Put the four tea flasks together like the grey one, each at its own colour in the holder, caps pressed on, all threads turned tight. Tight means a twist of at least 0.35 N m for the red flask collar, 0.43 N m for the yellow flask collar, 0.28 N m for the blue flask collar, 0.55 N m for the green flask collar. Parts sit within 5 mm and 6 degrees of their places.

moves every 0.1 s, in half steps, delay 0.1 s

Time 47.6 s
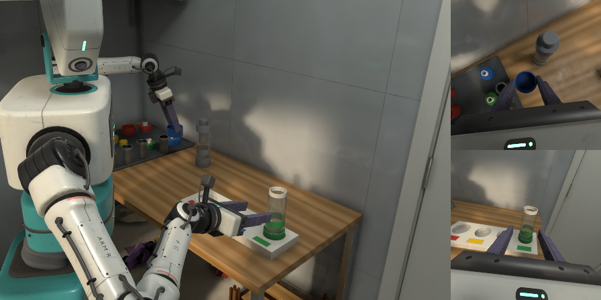C522 R527642493565531569573500431068e472621372 L460638634531594516544501410058e365581610

L550502402498512499500
L550502402499512502500
L551502400499512502500
L551504403498510499500
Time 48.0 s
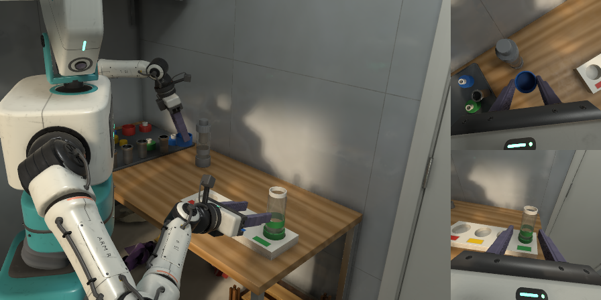C522 R527642493565531569573500431068e472621372 L470639612532594513536501407058e375581614

L551506403498510499500
L553504404500512500500
Re500498500 L556504403500512500500e601508510
L554506402498510499500
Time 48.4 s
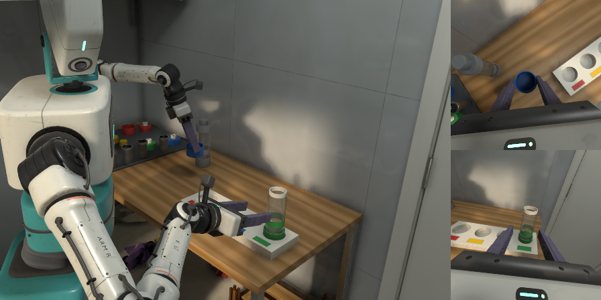C522 R527642493565531569573500431068e472622372 L482640591532594510528501404058e394584619

L555504405499510497500
L555506405498510499500
L554506406500510500500
L557506406500510500500e611506466
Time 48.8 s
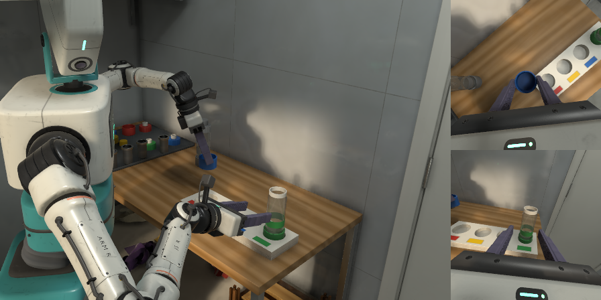C522 R527642493565531569573500431068e472621372 L494641570534594507521500402058e418585617

L557506406498510499500e604500458
L559504407498510499500
L559504407501510498500
L560506407501510498500
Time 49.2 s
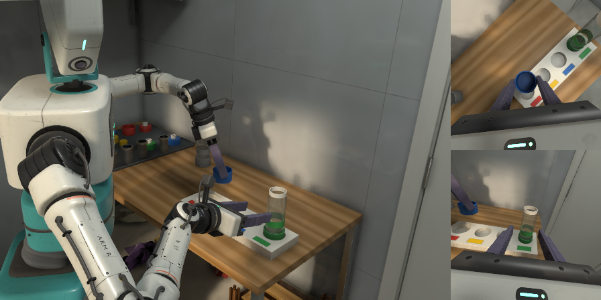C522 R527642493565531569573500431068e472621372 L506642549533594505514500401058e442586608

L561508410498510499500
L557514417498508499500
L551522425499506497500
L539532444499504497500
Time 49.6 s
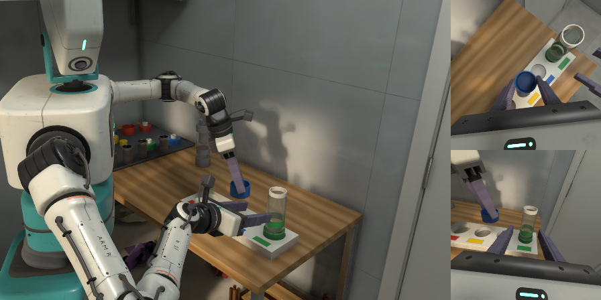C522 R527642493565531569573500431068e472621372 L519644530533594503507500400058e460588593

L526538464
L516536483498502499500
L506530494
L501516498
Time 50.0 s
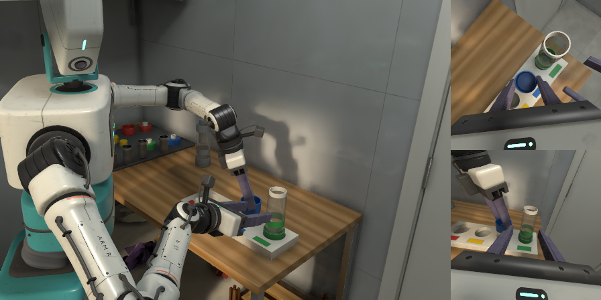C522 R527642493565531569573500431068e472621372 L525652521534594502505500400058e466592585

hold
hold
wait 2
L500510500
L500520500
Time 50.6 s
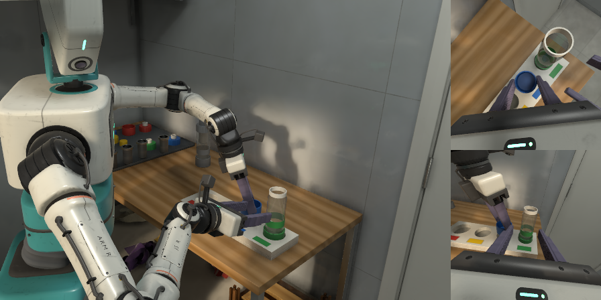C522 R527642493565531569573500431068e472621372 L526654520534594501505500400058e465593585

L500524500e501504498
L500522500
L500518500
L500520500
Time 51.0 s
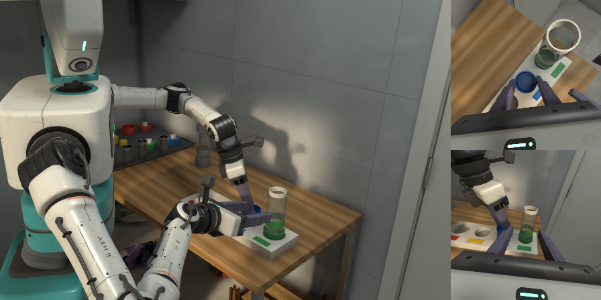C522 R527642493565531569573500431068e472621372 L526658520534594501505500400058e465594585

L500520500
L500518500
L500512500
L498508499
